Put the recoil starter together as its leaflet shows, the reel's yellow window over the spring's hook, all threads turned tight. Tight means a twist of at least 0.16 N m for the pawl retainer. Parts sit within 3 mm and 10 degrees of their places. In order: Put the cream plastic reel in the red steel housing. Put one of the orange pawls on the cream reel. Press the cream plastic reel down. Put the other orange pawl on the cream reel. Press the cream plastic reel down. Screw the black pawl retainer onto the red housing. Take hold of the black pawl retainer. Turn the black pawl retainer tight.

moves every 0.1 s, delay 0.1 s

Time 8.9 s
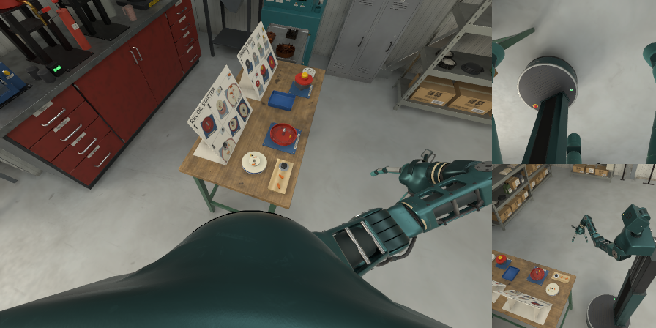C559 R621646318502600501546500411148t500416653i573542653m427542653e569604278

hold
B500500498
B500500493
B500500486
B500500479
B500500472
R501500499 B500500466
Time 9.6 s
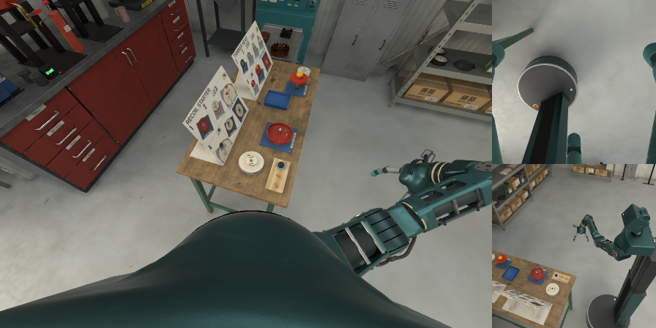C559 R621646318502600501546500411148t500416653i573542653m427542653e569604277

B500500459
B500500453
B500500447
R500500499 B500500442
B500500437
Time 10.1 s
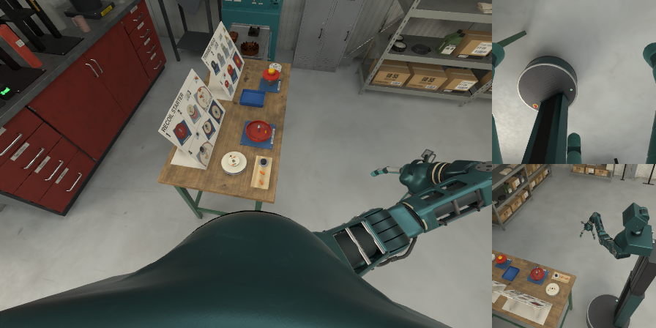C559 R621646318502600501546500411148t500416653i573542653m427542653e570604276

B500500432
B500500427
B500500423
R500499499 B500500420
B500500418
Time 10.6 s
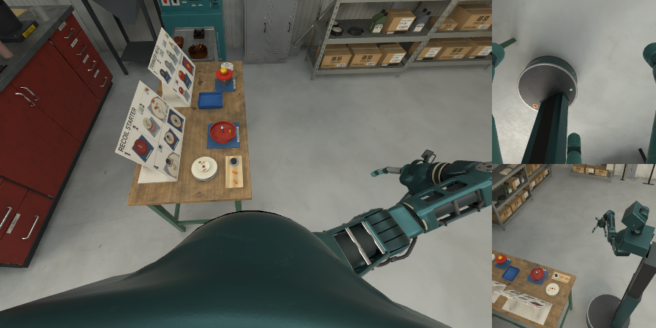C559 R621646318502600501546500411148t500416653i573542653m427542653e570604276

B500500415
R500500500 B500500412
B500500411
B500500411
B500500411
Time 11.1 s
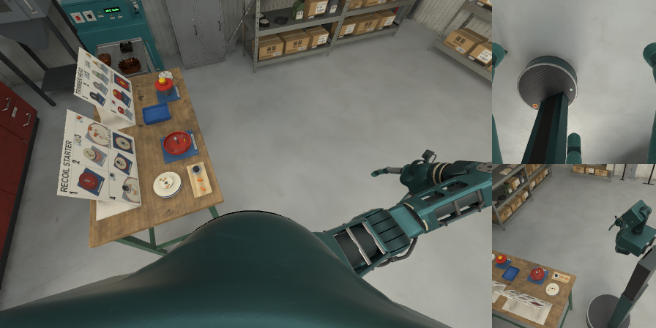C559 R622646317502600501546500411148t500416653i573542653m427542653e570604275

B500500412
B500500412
B500500413
B500500415
B500500418
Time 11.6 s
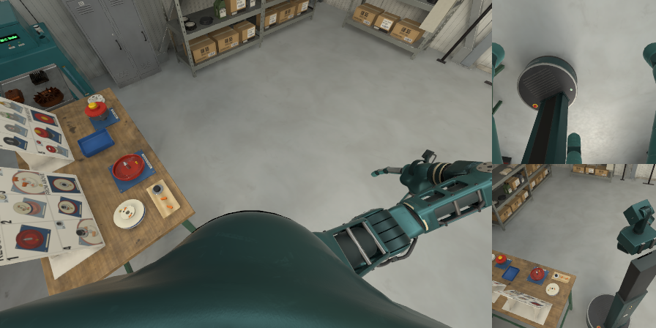C559 R622646317502600501546500411148t500416653i573542653m427542653e570604276

B500500422
B500500425
B500500430
B500500434
B500500439
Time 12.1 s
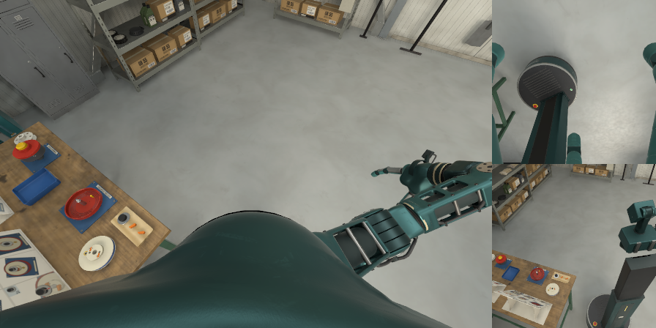C559 R622646318502600501546500411148t500416653i573542653m427542653e570604276

B500500444
R499500501 B500500450
B500500456
B500500463
B500500470
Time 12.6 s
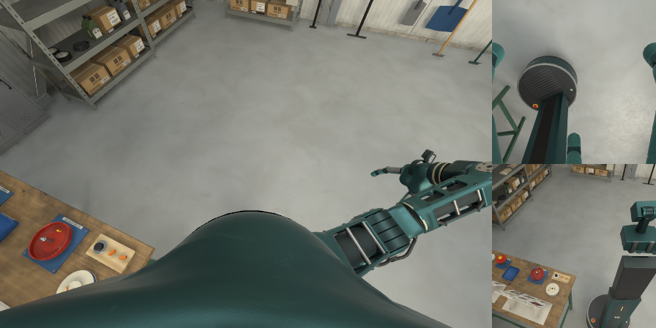C559 R621646318502600501546500411148t500416653i573542653m427542653e569604277

B500500476
B500500482
R499500501 B500500489
B501500497
B503500504
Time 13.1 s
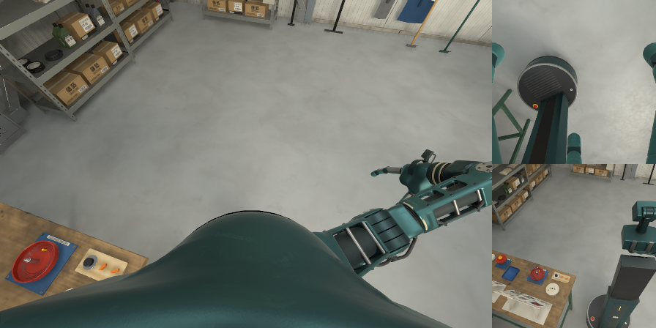C559 R621646318502600501546500411148t500416653i573542653m427542653e569604278

B508500510
B514500517
B521500523
R499501504 B526501530
B531501536
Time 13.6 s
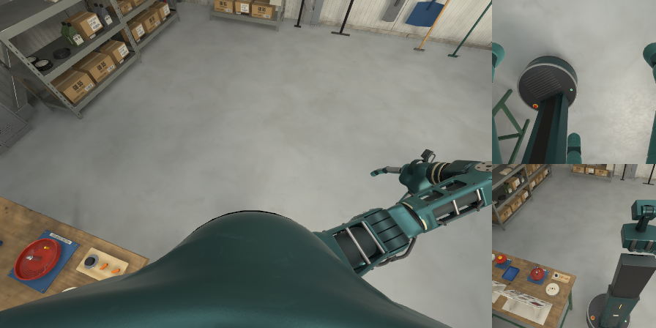C558 R621646318502600501546500411148t500416653i573542653m427542653e568604281

B536501540
B542502544
B546502551
B550503556
R499500502 B555503560
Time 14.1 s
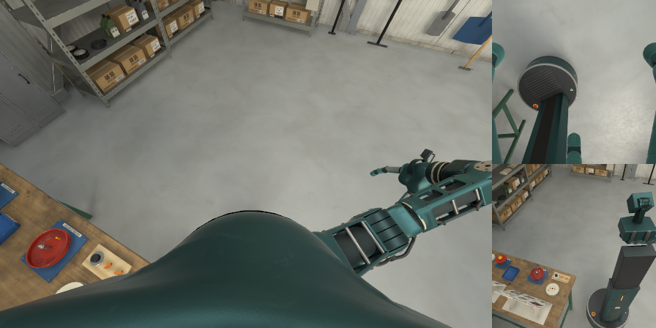C558 R621646318502600501546500411148t500416653i573542653m427542653e567604283

B559504565
B563504568
B565504571
B569505574
R499499501 B571505578
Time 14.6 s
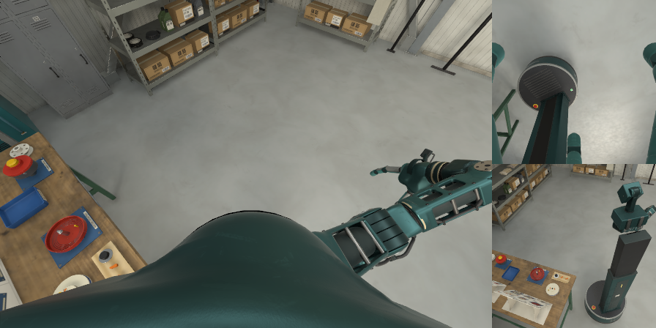C559 R621646318502600501546500411148t500416653i573542653m427542653e567604284

B573505580
B574506581
R498500501 B576506584
B577506584
B578506584
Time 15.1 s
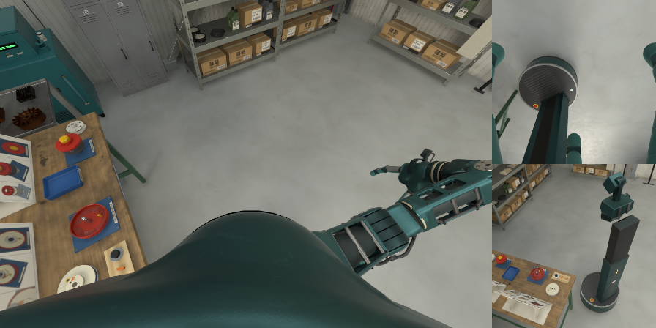C559 R621646319502600501546500411148t500416653i573542653m427542653e567604285

R498499500 B578507586
B577507584
B576506583
B575506580
B574506580
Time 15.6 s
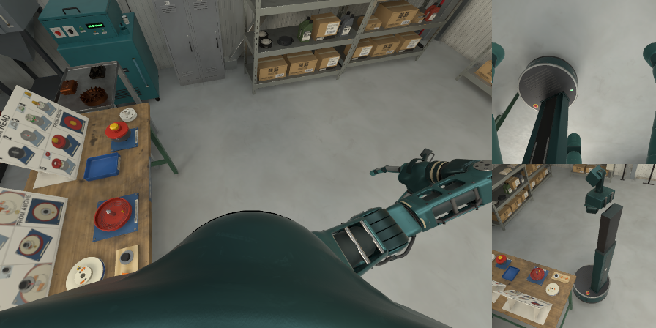C559 R621646318502600501546500411148t500416653i573542653m427542653e567604284

B572506579
B569506575
B566505571
B563505567
B560505564
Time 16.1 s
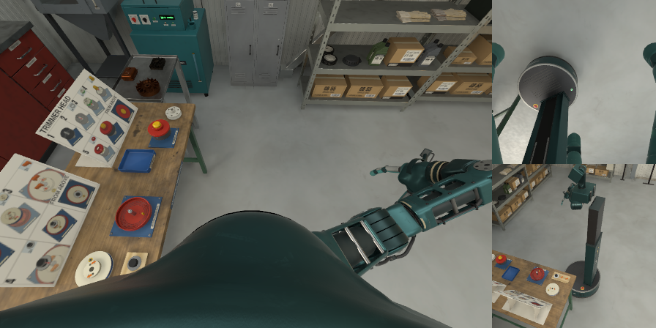C559 R621646318502600501546500411148t500416653i573542653m427542653e567604283

B556504560
B551503553
R500499498 B547503548
B542503544
B538502538
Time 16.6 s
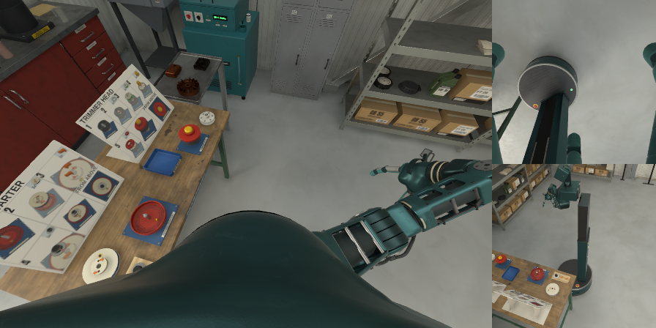C559 R621646318502600501546500411148t500416653i573542653m427542653e568604281

B532502531
B527501525
R500500498 B521501519
B516501513
B511501509
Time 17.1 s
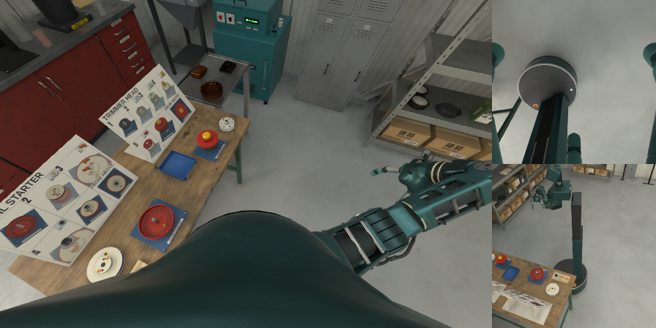C559 R621646318502600501546500411148t500416653i573542653m427542653e568604278

R500499498
R500499498
hold
hold
hold
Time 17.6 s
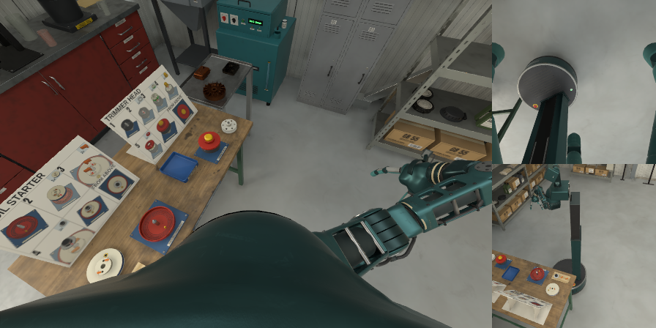C558 R621646318502600501546500411148t500416653i573542653m427542653e569604278

hold
hold
hold
hold
B500500500
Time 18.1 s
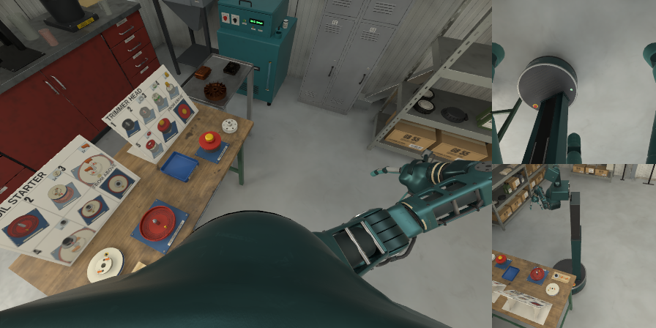C559 R621646318502600501546500411148t500416653i573542653m427542653e569604278

B500500504
B500500512
B499500524
R499500501 B499500535
B499500546
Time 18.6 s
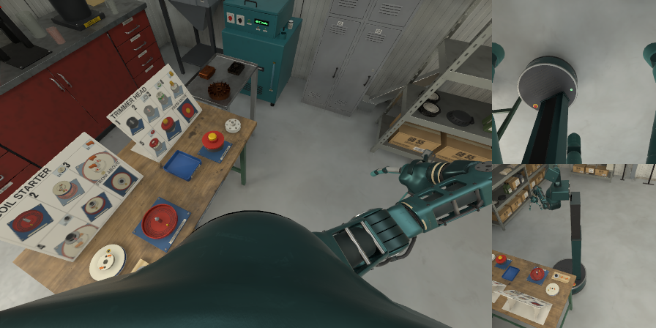C559 R621646318502600501546500411148t500416653i573542653m427542653e568604279

B499500554
R499500501 B498500562
R499500501 B498500570
R499500501 B498500576
B498500580
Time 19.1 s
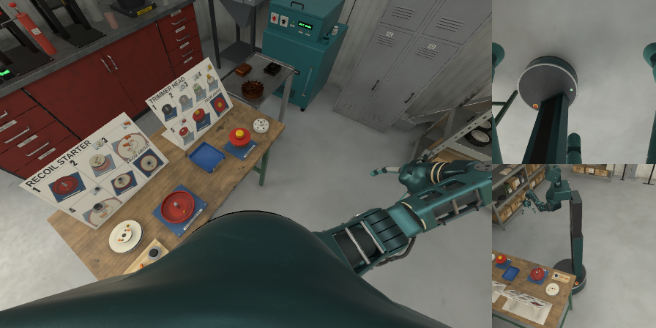C559 R621646318502600501546500411148t500416653i573542653m427542653e567604280

B497500582
B497500583
B497500584
B497500583
B497500580
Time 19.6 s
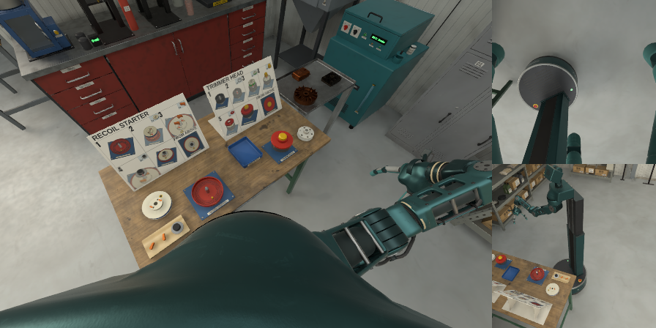C559 R621646318502600501546500411148t500416653i573542653m427542653e567604280

B497500575
B498500568
B498500561
B498500553
B498500543
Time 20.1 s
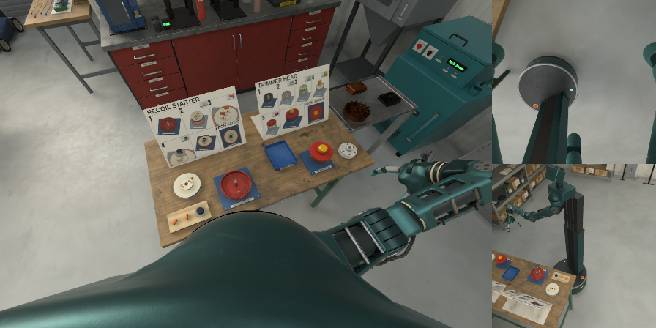C559 R621646318502600501546500411148t500416653i573542653m427542653e568604279

B499501533
R501499499 B499501522
R501500499 B499501510
R501500498
hold
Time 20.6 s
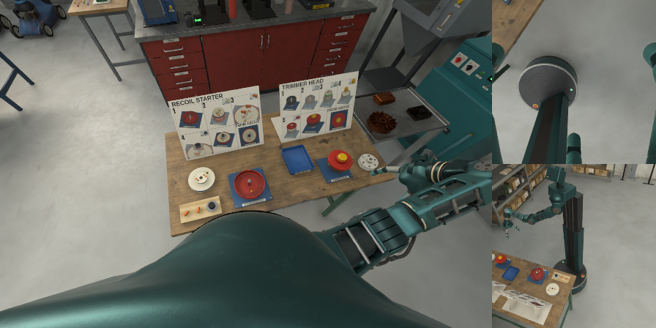C559 R621646318502600501546500411148t500416653i573542653m427542653e569604278

hold
hold
hold
B500500500
R500503500e500503500
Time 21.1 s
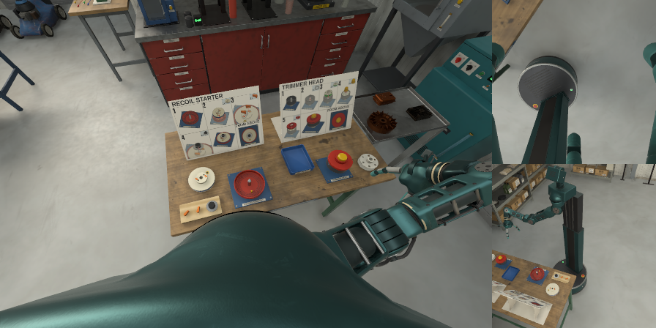C559 R621646318502600501546500411148t500416653i573542653m427542653e569604278

R500510500e500510500
R500518500e500518500
R500525500e499523500
R500527500e499524500
R500526500e499523500
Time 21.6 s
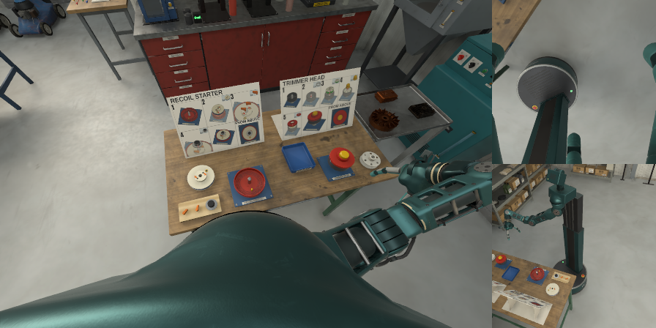C559 R621647318502600501546500411148t500416653i573542653m427542653e568606278

R500521500e500522500
R500521500e500522500
R500518500e501521500
R500511500e501516500
R500503500
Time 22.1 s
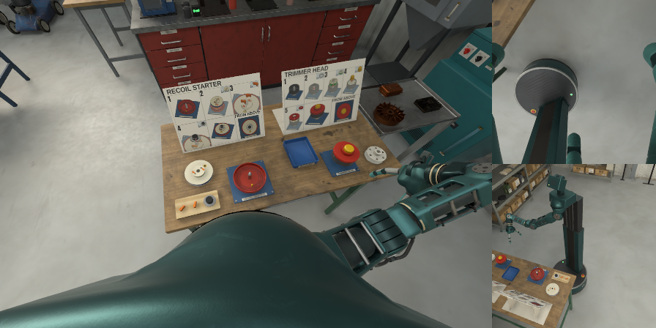C559 R621647318502600501546500411148t500416653i573542653m427542653e568605278

hold
hold
hold
hold
R496501501503496495500t500505500i495497500m505497500
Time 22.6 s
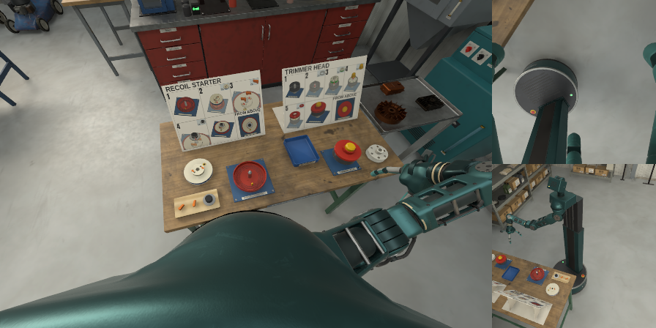C559 R621646318502600501546500411148t500416653i573542653m427542653e569604278

R492502502506492489500t500511500i491495500m509495500
R482503503508488482500t500511500i490494500m510494500
R473504505510486478500t500509500i491495500m509495500
R459507508510484478500t500506500i491495500m509495500
R449508511509482479500t500505500i491495500m509495500
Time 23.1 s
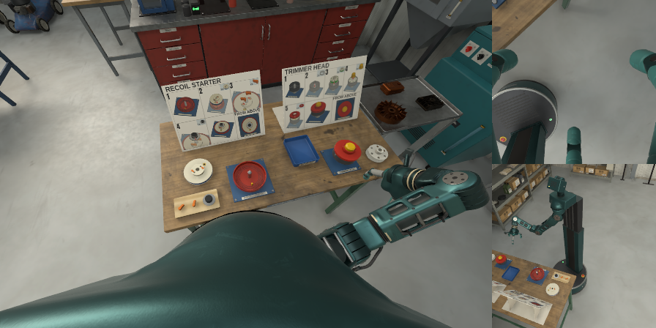C559 R611647321530593519563495423120t500431653i559534653m441534653e551624273

R441510513507481483500t500505500i491495500m509495500
R438510514505481487500t500507500i491495500m509495500
R437510515504482491500t500508500i497498500m503498500
R437510516504482493500t500508500i496498500m504498500
R437511516502483496500t500508500i497498500
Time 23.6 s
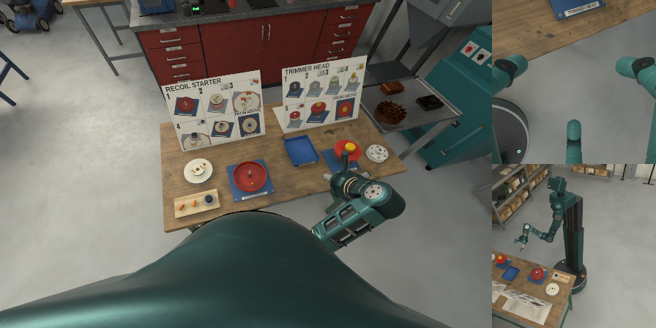C559 R579652328541582540583485446098t500441653i549528653m451528653e525639266

R437511515501483498500t500505500i488493499m512493499
R438510515500483501500t500498500i499499500m501499500
R438510516500483502500t500501500
R439510516499483503500
R438511516498483503500
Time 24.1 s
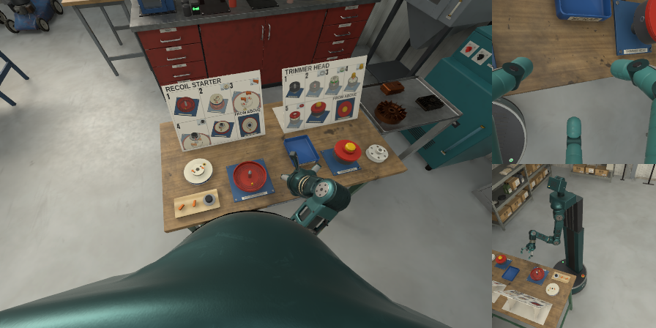C559 R546657337528581551595484473090t500446653i546526653m454526653e510643261

R438511516498483504500
R438511516498482504500
R439510517497482504500
R438510517495482503500
R438510517494483503500
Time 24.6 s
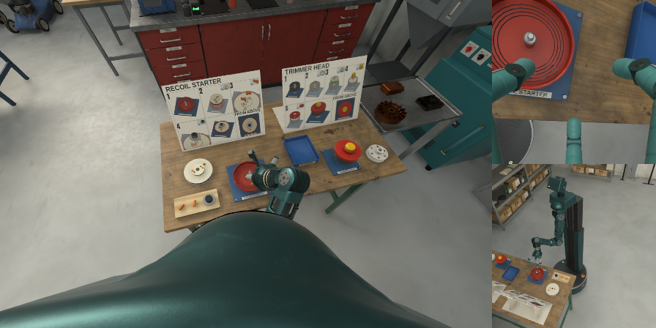C559 R514663345508585552599489504090t500446653i546527653m454527653e506643262

R438511517492483503500
R438511518491483502500
R438511518490482500500
R437512518489482499500
R437512519488481498500
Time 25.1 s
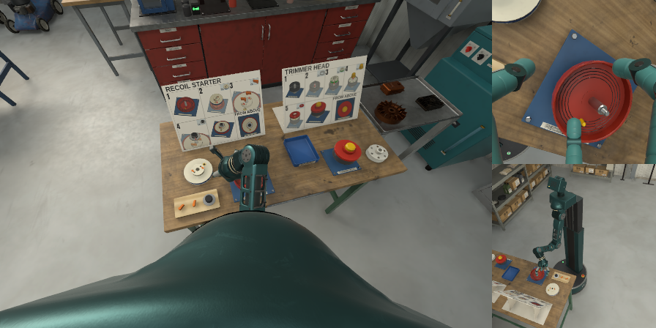C559 R481669353494593537593492536090t500446653i546527653m454527653e501640277

R438512519486481496500
R440512519485480494500
R449511515486482494500
R460510512487484494500
R468509510488486495500
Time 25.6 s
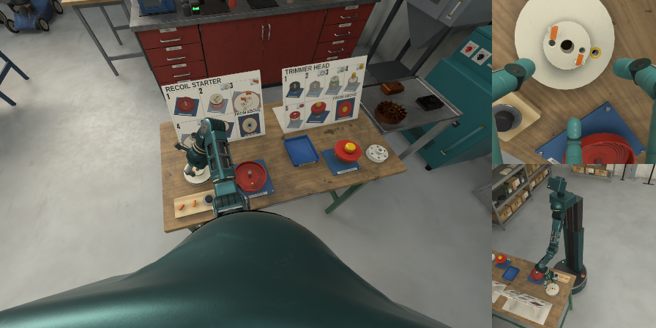C559 R453676360496599510576496565090t500446653i546527653m454527653e487625303

R476507507491486496500
R485507504494487497500
R493505502497492499500
hold
R500500499500500500500
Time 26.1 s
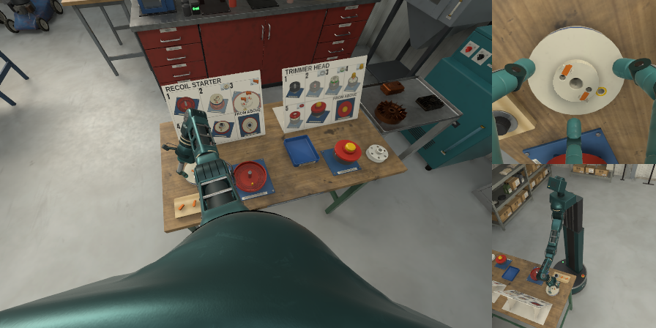C559 R445679362500600500563500577090t500446653i546527653m454527653e479612314

hold
R500501500t500502500i498499500m502499500
R502505501t500505500i496498500m504498500
R503509501
R503510502t500505500i496498500m504498500
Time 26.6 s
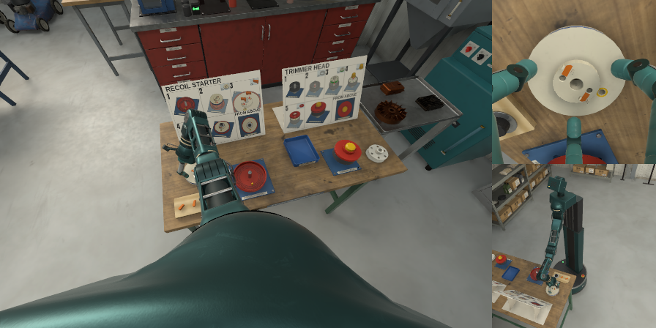C559 R446680362500600500563500577083t500450653i543525653m457525653e479611315

R503509502t500505500i496497500m504497500
R502508501t500501500i499499500m501499500
R501507500t500509498i489494498m511494498
R500504500t500502500i498499500m502499500
Rt500507499i492495499m508495499
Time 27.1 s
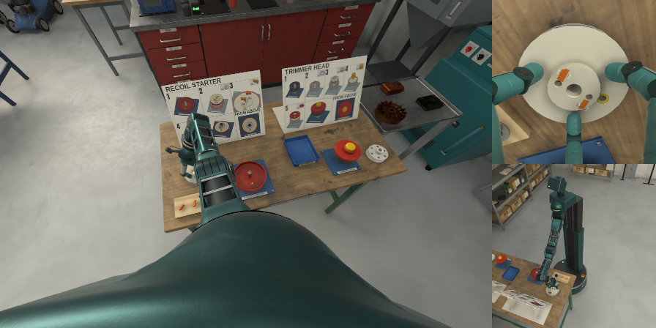C559 R447684363500600500563500577066t500458652i536521652m464521652e479609316

Rt500497501i503502501m497502501
Rt500497500
R500501500i506503500m494503500
Rt500503500i499499500m501499500
Rt500505500i496498500m504498500
Rt500505500
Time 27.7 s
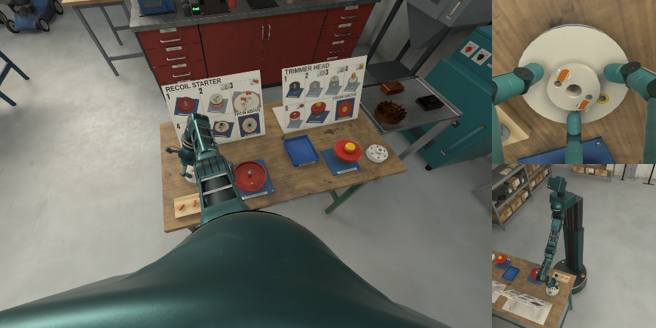C559 R447684363500600500563500577068t500458652i537521652m463521652e479609316

Rt500505500i496498500m504498500
Rt500505500i496498500m504498500
Rt500505500i496498500m504498500
Rt500499500i496498500m504498500
Rt500499500i496498500m504498500
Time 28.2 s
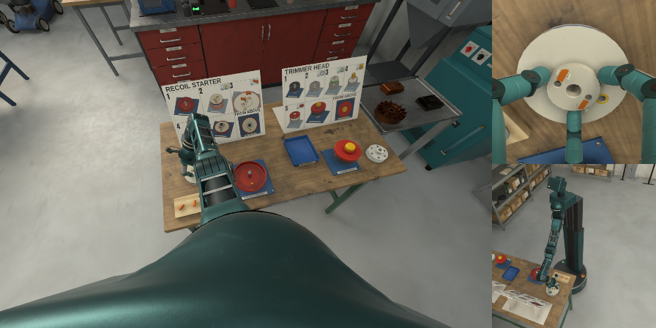C559 R447684363500600500563500577056t500464653i531518652m468518652e479609316

Rt500506498i494496498m506496498
Rt500521493i477487490m523487490
Rt500533486i463479479m537479479
Rt500535483i459477474m541477474
hold
R501495500500503500500
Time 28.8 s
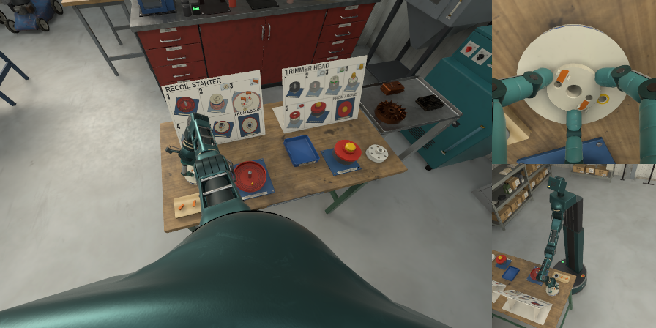C559 R447684363500600500564500577051t500466652i529517651m471517651e479609316

R502489500500507500500
R506486499500514500500
R511486498500520500500
R516488497500524500500
R518487497500525500500
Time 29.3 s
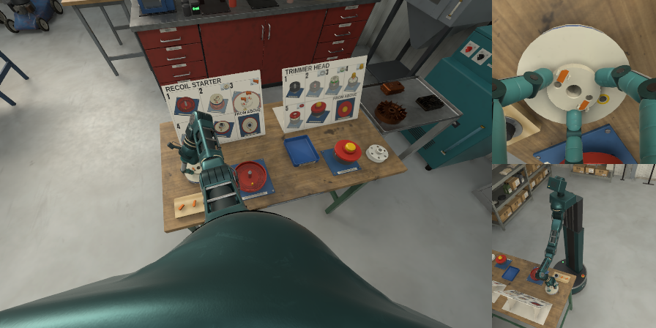C559 R450679362500600500579500561051t500466651i529517651m471517651e484619309

R521488497500524500500
R523487497500524500500
R524487496500524500500
R524487496500524500500
R525488496500524500500
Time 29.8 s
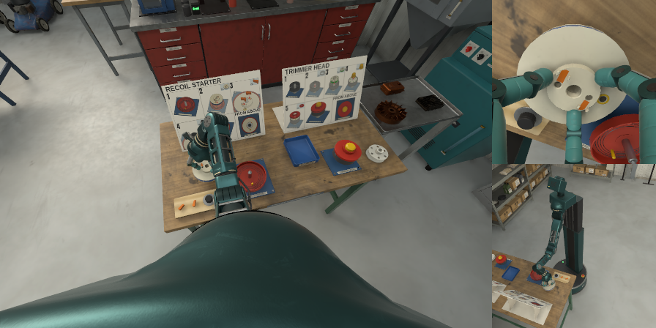C559 R461672360500600500598500521051t500466651i529517651m471517651e492628300

R526488496500524500500
R527488496500524500500
R527488496500524499500
R527488496500524499500
R526489496500524500500
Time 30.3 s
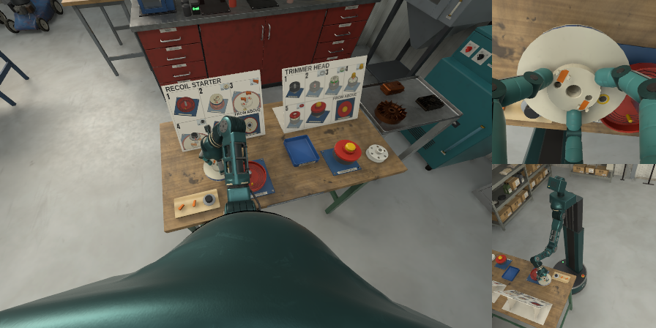C559 R475666358500600500597500477051t500466651i529517651m471517651e498633293

R526490496500524500500
R526490496500524499500
R526491496500524499500i460478474m541478474
R525492497500524500500i460478474m541478474
R524494496500524500500i460478474m541478474
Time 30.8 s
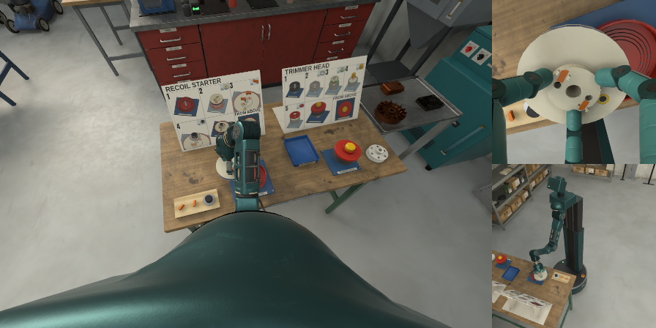C559 R489661357500600500579500438051t500466651i529517651m471517651e502636288

R524495496500524500500i459478474m541478474
R522496497500523500500i459478474m541478474
R521498497500523499500i459478474m541478474
R518502497500524499500i459479474m541478474
R515505498500523499500i459479474m541478474
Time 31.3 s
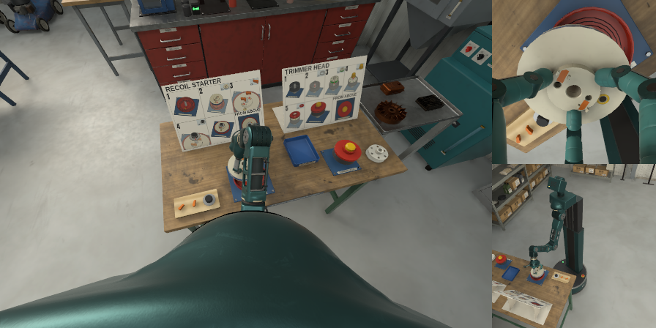C559 R500659355500600500545500411050t500466651i529517651m471517651e504638283

R509507498500519500500i459479474m541479474
R504506499500514500500i459479474m541479474
R501504500i459479474m541479474
R501502500500502499500i459479474m541479474
Ri459479474m541479474
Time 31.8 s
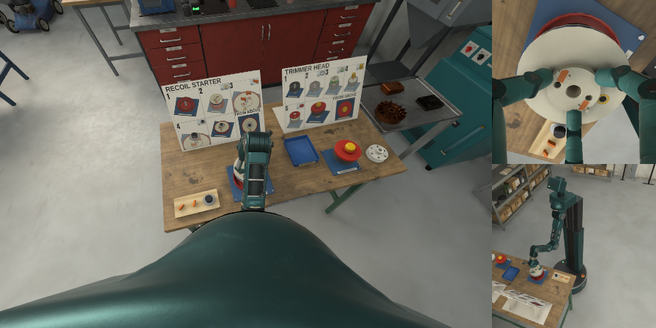C559 R504662355500600500521500402051t500466651i529517651m471517651e504639281

Ri459479474m541479474
Ri459479474m541479474
R500504499500501500500i459479474m541479474
R501510498i459479474m541479474
R501513498500501500500i459479474m541479474
R501513499i459479474m541479474
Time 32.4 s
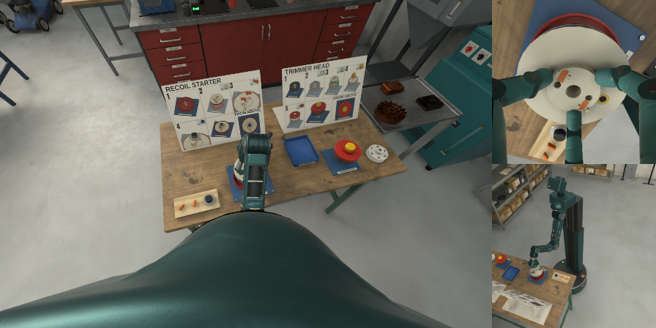C559 R504665354500600500520500402051t500466651i529517651m471517651e503639279

R500513499i459479474m541479474
R500514499i459479474m541479474
R500514500i459479474m541479474
R500514500i459479474m541479474
R500512500t500534484i459480474m541479474
